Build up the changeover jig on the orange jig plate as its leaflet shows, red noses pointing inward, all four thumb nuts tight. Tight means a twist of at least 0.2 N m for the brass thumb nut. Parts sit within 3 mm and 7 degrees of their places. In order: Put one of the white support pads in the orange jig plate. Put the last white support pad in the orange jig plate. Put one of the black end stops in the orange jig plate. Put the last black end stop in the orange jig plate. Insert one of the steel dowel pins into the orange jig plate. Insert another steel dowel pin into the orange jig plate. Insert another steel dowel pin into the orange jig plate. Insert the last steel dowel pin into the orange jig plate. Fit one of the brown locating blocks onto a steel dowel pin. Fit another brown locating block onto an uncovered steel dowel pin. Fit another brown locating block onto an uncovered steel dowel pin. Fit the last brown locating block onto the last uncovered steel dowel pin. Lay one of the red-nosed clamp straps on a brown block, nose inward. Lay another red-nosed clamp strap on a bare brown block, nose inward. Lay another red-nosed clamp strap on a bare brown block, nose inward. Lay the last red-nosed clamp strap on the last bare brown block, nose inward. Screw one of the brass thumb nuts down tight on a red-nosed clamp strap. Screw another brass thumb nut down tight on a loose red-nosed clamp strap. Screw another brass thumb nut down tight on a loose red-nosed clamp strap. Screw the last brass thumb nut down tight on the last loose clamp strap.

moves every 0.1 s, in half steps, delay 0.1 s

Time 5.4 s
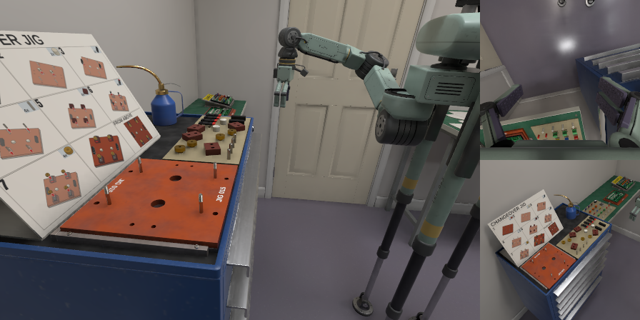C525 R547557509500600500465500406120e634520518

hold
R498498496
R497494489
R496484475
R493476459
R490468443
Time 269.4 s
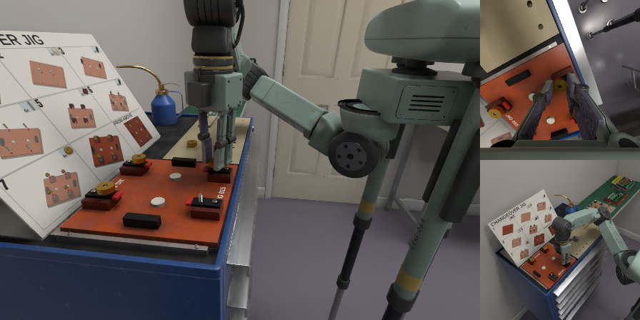C525 R491548356500600500585500447024e505525437

R499500501500508500500
R499500501500550500500
R499500501500596500500e542446513
R499500501500618500500
R499500501500622500500
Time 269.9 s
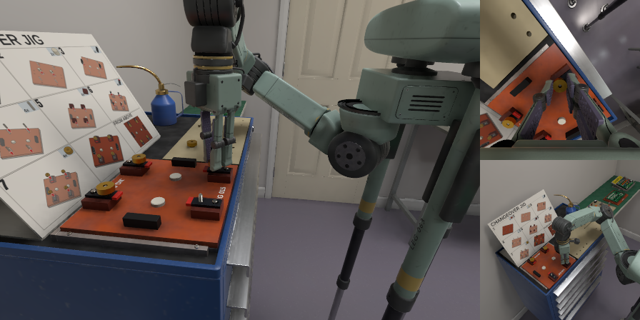C525 R491548356500600500552500415023e512516440

R499500501500624500500e531460504
R499500501501624499500e510486501
R499500501501624499500e501496499
R499500501500624500500e499502499
R499500501501624501500e493506499
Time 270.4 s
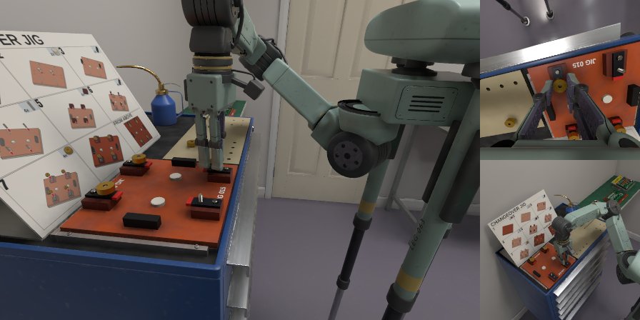C525 R491548356500600500446500416023e516511440

R499500501501624501500e494506498
R499500501500622500500e497502497
R499500501500622500500e499500499
R499500501500624500500e500498500
R499500501501626499500e501496499
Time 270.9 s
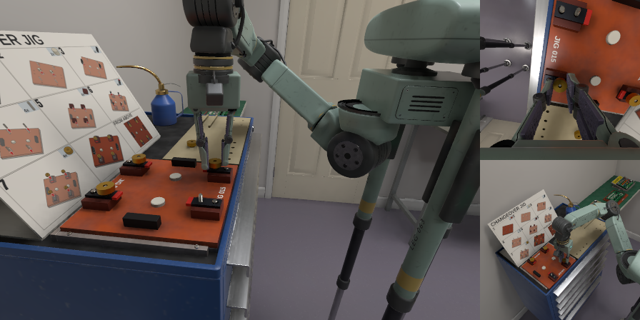C525 R491548356500600500400500501023e515512440

R499500501501624499500e504496498
R499500501500624500500e503498500
R499500501500622500500e500500500
R499500501500622500500e500500500
R499500501500620500500e499502499
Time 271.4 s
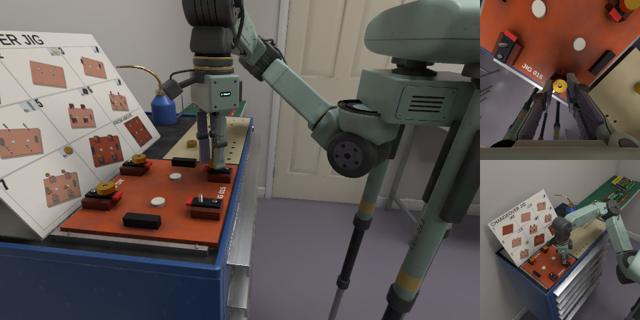C525 R491548356500600500459500591023e516511440

R499500501500622500500e500500500
R499500501500624500500e500498500
R499500501500622500500e503496500
R499498501500622500500e506492500
R499498501500614500500e503496500
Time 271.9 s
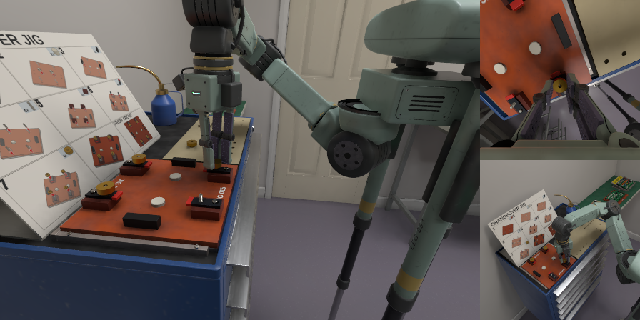C525 R491549356500600500564500577023e516511440

R499498501500574500500e499502499
hold
R499498501500506500500
hold
R499498501500500500510
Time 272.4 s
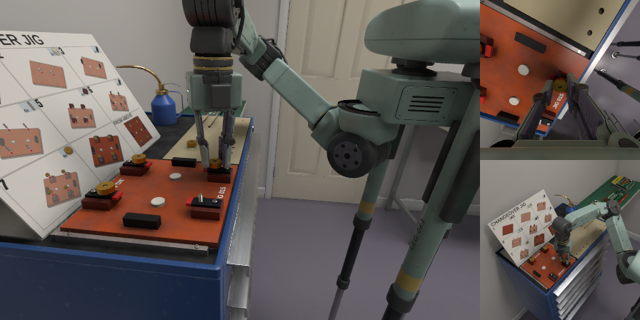C525 R491549356500600500595500532023e516511440

R499498501500500500509
R500500500500492500500
R501500499500450500500
R500500500500404500500e454556491
R500502500500382500500
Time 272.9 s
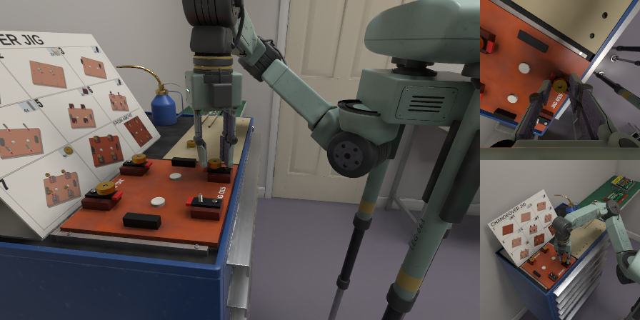C525 R491548356500600500584500555032e511517440

R500502500500380500500e471538490
R500500500500378500500e493508496
R500498500500380500500e503492500
R500500500500378500500e504492501
R500502500500380500500e497504497
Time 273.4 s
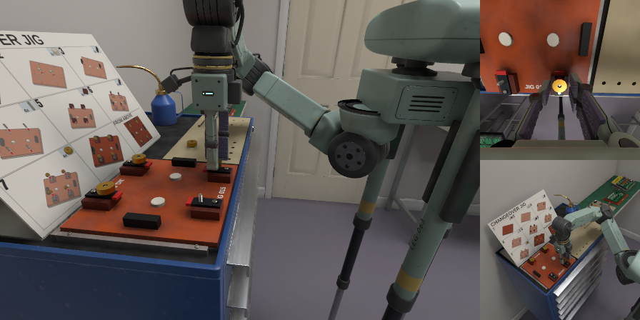C525 R491548356500600500498500600032e508521439

R500500500500378500500e494508498
R500500500500378500500e497504497
R500500500500380500500e501498501
R500500500500378500500e504494501
R500500500500378500500e504494501
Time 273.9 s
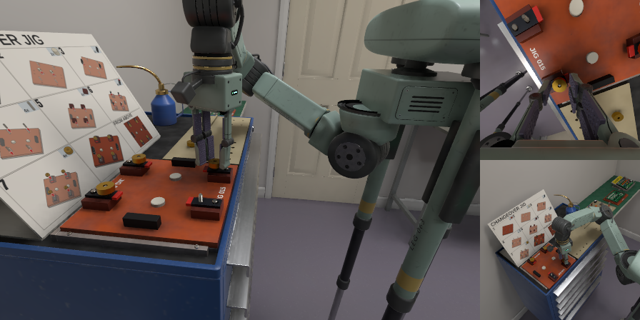C525 R491548356500600500405500532032e508521438

R500500500500380500500e503496503
R500500500500376500500e496506499
R500500500500376500500e494508498
R500500500500378500500e497504500
R500500500500378500500e503496503
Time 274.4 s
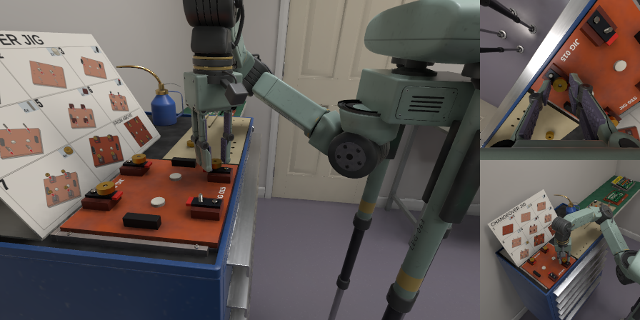C525 R491549356500600500423500437032e507522438

R500500500500380500500e504494501
R500500500500378500500e504496501
R500500500500380500500e501498501
R500500500500380500500e500500500
R500500500500380500500e496506499
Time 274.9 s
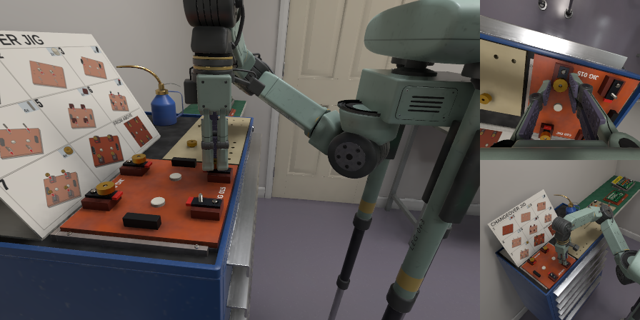C525 R491548356500600500535500406032e508521438

R500500500500388500482e483524493
R500500500500428500500
R500502500500474500500
hold
hold
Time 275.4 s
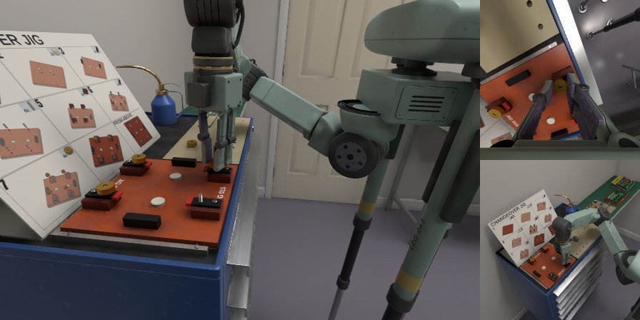C525 R491548356500600500585500447024e505525437

hold
hold
hold
R500500500500508500500
R500500500501550499500
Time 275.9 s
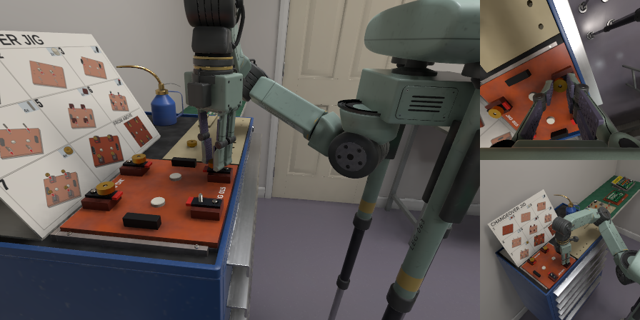C525 R491549356500600500585500447023e505525437

R500500500501596499500e539446513
R500500500500618500500
R500500500501620501500
R500500500501620501500e530462505
R500500500500620500500e509490502
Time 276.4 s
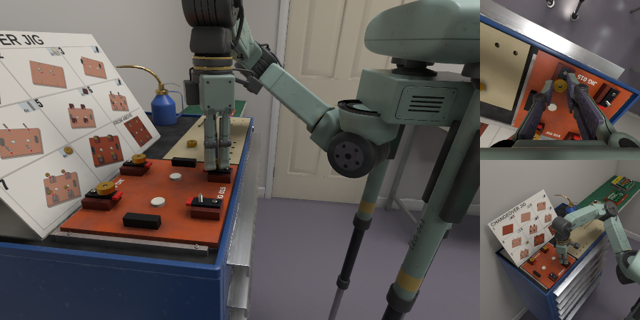C525 R491549356500600500520500402023e514513440

R500500500500622500500e500500500
R500500500500622500500e500502500
R500500500500620500500e497502500
R500500500500622500500e499500499
R500500500500620500500e500500500
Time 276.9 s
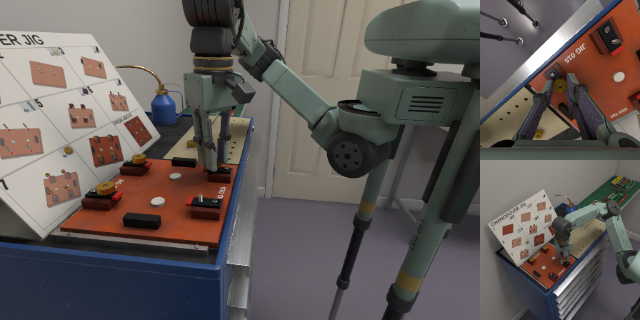C525 R491549356500600500420500440023e515512440

R499500501500622500500e503498500
R499500501500622500500e503496500
R499500501500620500500e501496499
R499500501500624500500e501498499
R499500501500622500500e499502499
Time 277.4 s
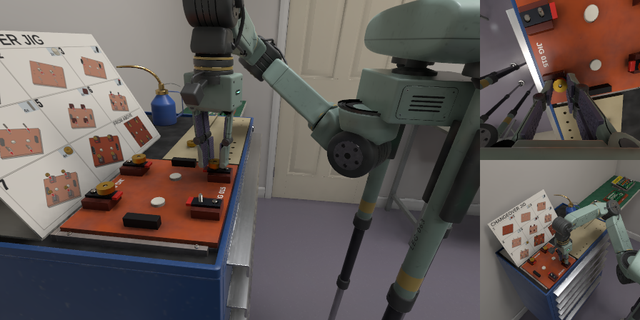C525 R491549356500600500411500545023e516511440

R499500501500624500500e499502499
R499500501500622500500e499500499
R499500501500622500500e500498500
R499500501500620500500e503498500
R499500501500624500500e503496500
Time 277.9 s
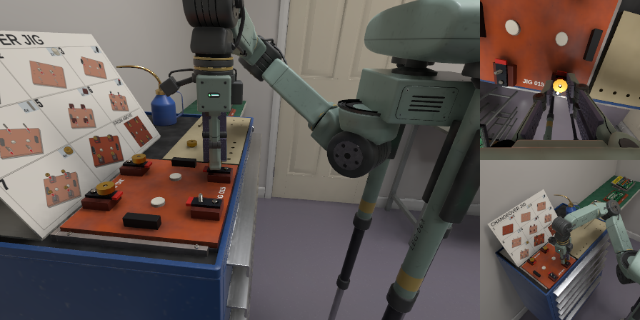C525 R491549356500600500514500599023e516511440

R499500501500620500500e503498500
R499500501500622500500e501498501
R499500501500614500500e516482501
R499500501500572500500
R499500501500526500500
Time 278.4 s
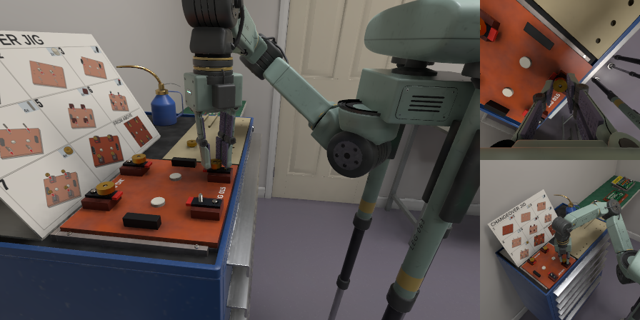C525 R491549356500600500590500543023e517509440

hold
hold
R499498501500500500510e493508499
R499498501500490500509e483520501
R499500501500448500500e466540499
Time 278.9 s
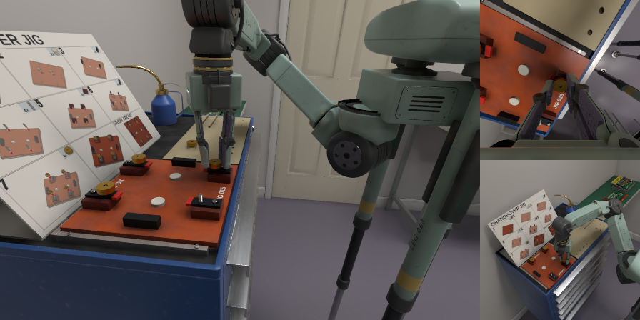C525 R491549356500600500595500532027e517509440

R500502500500404500500
R501502499500384500500e447566487
R500500500500378500500e464546489
R500500500501378501500e483522493
R500500500501378501500e496504496
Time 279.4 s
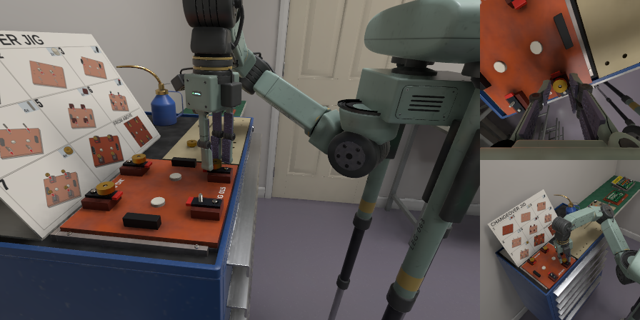C525 R491549356500600499542500591032e508521439

R501500499500380500500e501498499
R500500500500382500500e504494501
R500500500500380500500e501498501
R500500500500376500500e500500500
R500500500500378500500e500500500
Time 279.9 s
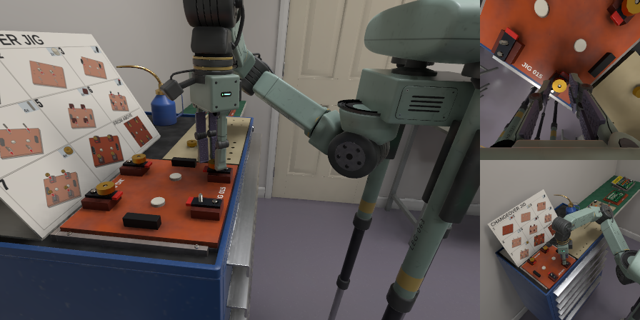C525 R491549356500600500437500577032e508521438

R500500500500378500500e501498501
R500500500500380500500e501498501
R500500500500378500500e500502500
R500500500500378500500e499502499
R500500500500380500500e499502499
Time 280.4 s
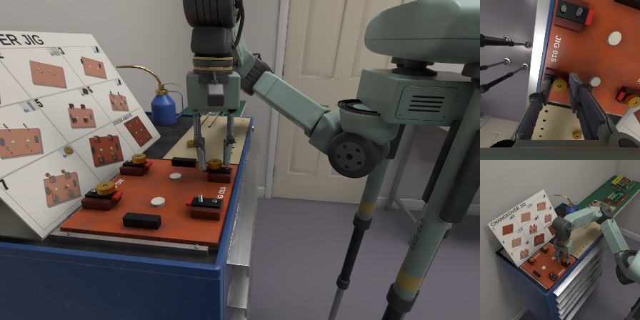C525 R491549356500600500403500476032e508521438

R500500500500378500500e500500500
R500500500500376500500e500500500
R500500500500378500500e501496501
R500500500500380500500e504494501
R500500500500378500500e499502499
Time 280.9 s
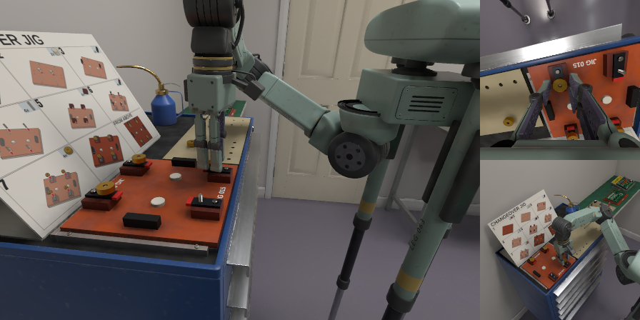C525 R491549356500600500491500400032e508521439

R500500500500380500500e496506499
R500500500500378500500e494508498
R500500500500386500482e483524493
R500500500500430500500e487518494
R500502500500474500500e500498500
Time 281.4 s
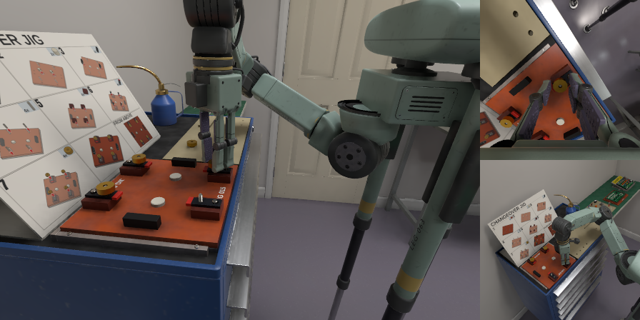C525 R491549356500600500582500443032e505525437

hold
hold
hold
hold
hold
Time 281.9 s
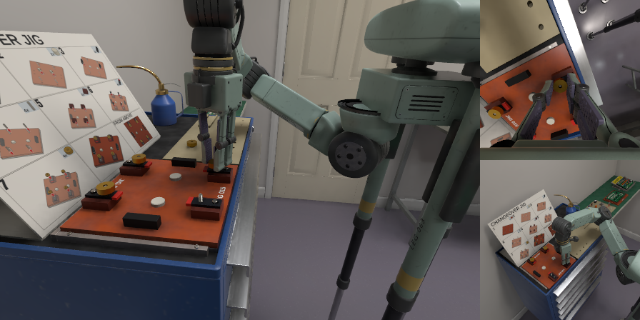C525 R491549356500600500585500447024e506524438

hold
hold
R500502500500508500500
R500502500500546500500
R500502500500588500500e538450512
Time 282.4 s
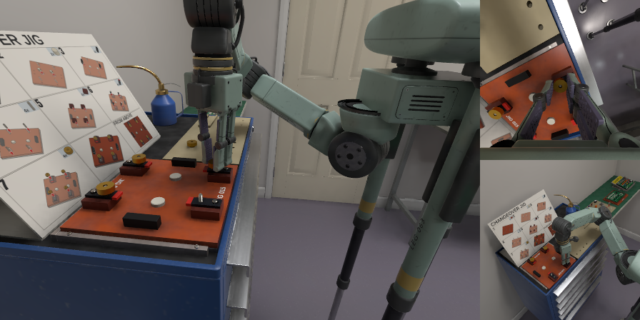C525 R491549356500600500584500445023e506524438

R500502500500608500500
R500502500500612500500e542448508
R500502500500614500500e521474503
R499500499500612500500e506494500
R499500499500614500500e496506499
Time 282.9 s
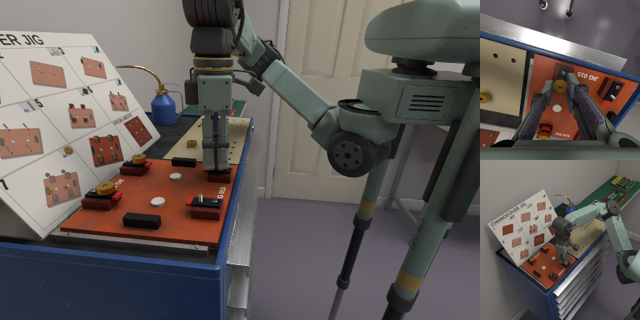C525 R491549356500600500495500400023e515512440

R497500500500614500500e499502499
R497500500500612500500e503496500
R497500500500614500500e503496500
R497500500501612501500e496504499
R499500501501614501500e496504499
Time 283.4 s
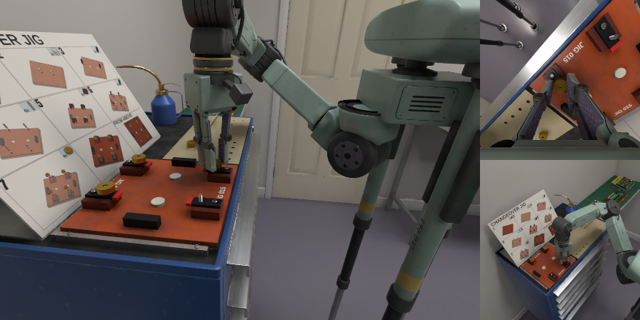C525 R491549356500600500411500455023e515512440

R499500501500612500500e494508500
R499500501500614500500e499502501
R499500501500614500500e503496500
R499500501500616500500e503498500
R499500501500612500500e496506499
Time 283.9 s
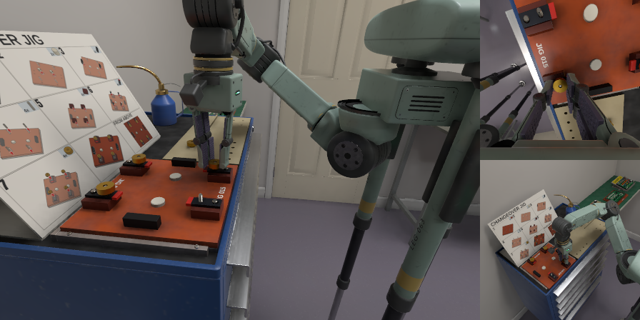C525 R491549356500600500411500546023e515512440

R499500501500616500500e496504499
R499500501500616500500e503496500
R499500501500614500500e501498499
R499500501501612499500e500500500
R499500501501614499500e499500499
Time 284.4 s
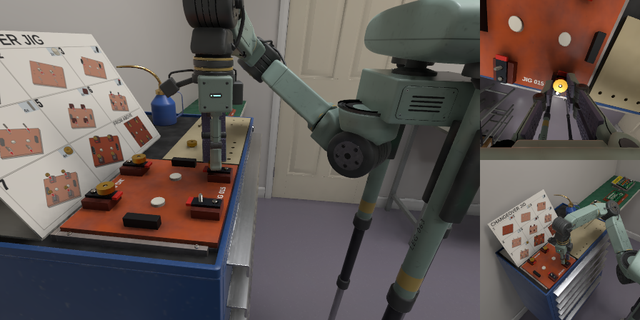C525 R491549356500600500505500600024e515512440

R500500503501614501500e501498501
R501500501501608501500e500500500
R500500500500572500500
Re500500500
hold
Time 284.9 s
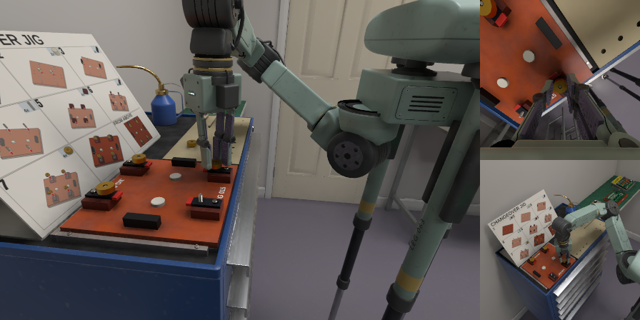C525 R491549356500600500575500567024e515512440

hold
R500500500500524500500
R500500500500544500500e506492500
R500500500500552500500e497504500
R500500500500548500500
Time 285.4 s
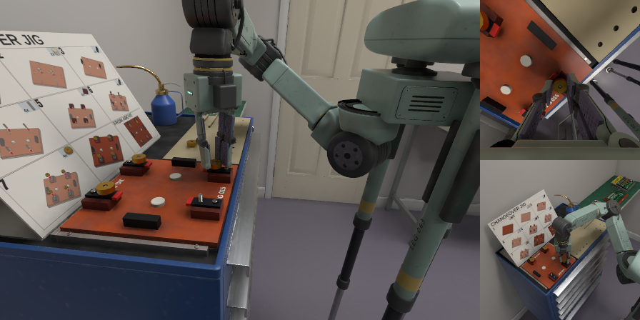C525 R491549356500600500585500553024e516511440

R501500501500530500500
R501500501500512500500
hold
hold
R501500501501514499500
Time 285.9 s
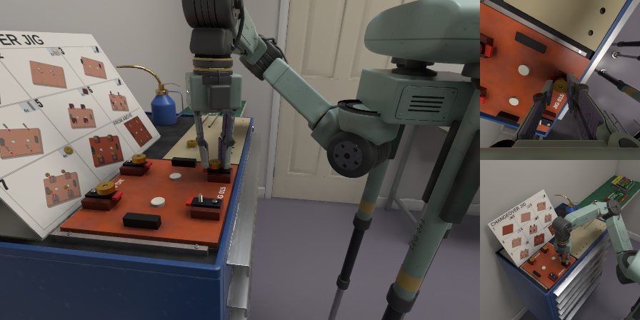C525 R491549356500600500595500533023e516511440

R501500501501526499500
R501500501500532500500
R501500501500530500500e511488499
R500500500500518500500
hold
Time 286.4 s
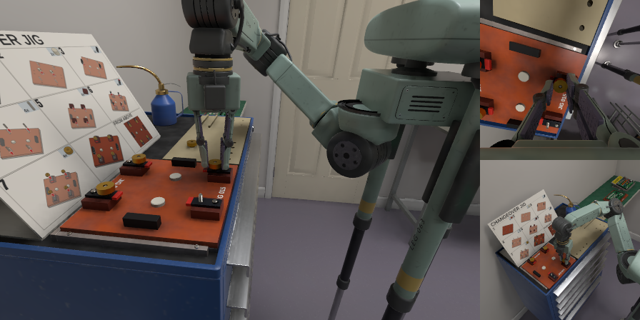C525 R491549356500600500599500513023e519507440

hold
R500498500500502500510
R500498500500494500509
R500500500500458500500
R500502500500420500500
